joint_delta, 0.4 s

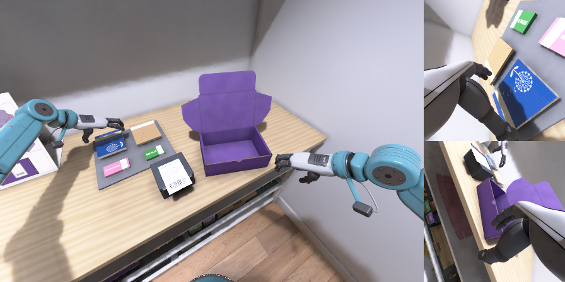R joints 12 59 -8 131 66 -60 -22, 431 -246 903, 27 0 -96, 52 84 14, 60, tips 15 9 125, 21 84 126, 4 84 126. L joints 58 48 -32 58 80 -61 -73, 640 446 872, 31 21 -93, -57 82 -1, 96, tips 15 22 117, 21 -116 119, 4 -116 120. Torso joints 270. Base. Head 0 46. Camera 164 0 1326, 70 0 -72, 0 -100 0

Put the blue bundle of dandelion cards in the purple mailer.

R500500500500500500500499t500500500i500500500m500500500 L473483505478503532471500t500500500i500500499m500499500 B500500500
